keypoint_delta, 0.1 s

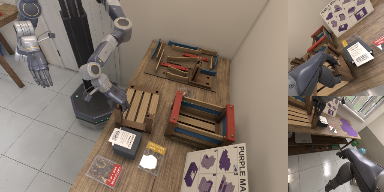R -459 633 606, 0 100 0, 43 0 -90, 96, tips 15 -12 123, 21 106 124, 4 106 125, -13 107 122, -28 104 102. L -83 675 445, 0 100 1, -97 -1 25, 28, tips 15 -23 124, 24 -67 125, 6 -66 125, -10 -43 56, -22 -42 51. Base. Camera 826, 5 78 62, 100 -6 0

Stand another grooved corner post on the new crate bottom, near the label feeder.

R500500500500500500500500500 L499503500515501496487500504t501472491i498514496m499516492r500500500l501501501 B500500500
